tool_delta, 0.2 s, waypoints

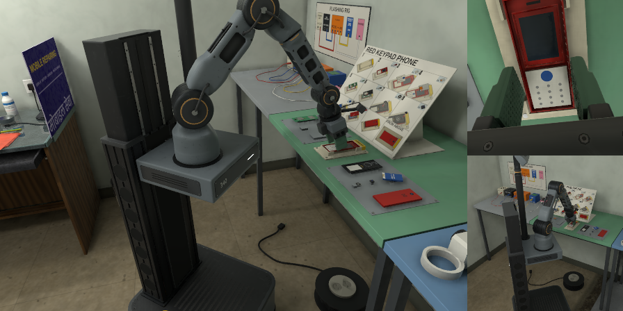R 330 502 992, 31 95 7, 22 0 -97, 48. Base. Camera 540, -3 48 88, 100 6 0

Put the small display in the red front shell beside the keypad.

R501500497
